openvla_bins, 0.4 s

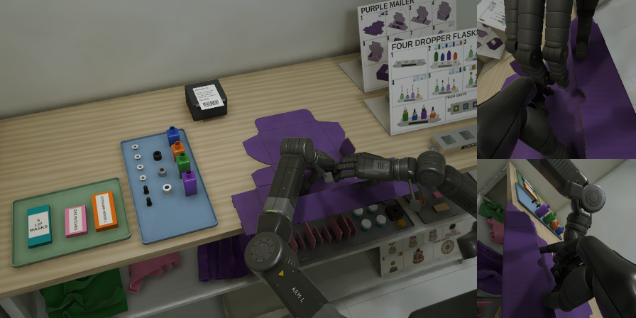R 305 65 1262, -42 34 84, -88 -38 -29, 53, tips 15 13 125, 21 80 125, 4 80 126, -12 81 122, -27 83 109. L 239 72 1337, -2 67 74, -80 44 -42, 74, tips 15 15 122, 15 -105 124, 6 -44 75, -10 -40 66, -21 -39 60. Base. Camera 1838, 2 -68 -73

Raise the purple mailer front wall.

145 140 106 117 111 129 145 128 128 128 128 128 128 128 128 128 128 128 128 128 128 128 128 128 128 128 128 128 156 128 128 128 128 127 127 128 128 128 128 128 128 128 128 128 128 128 128
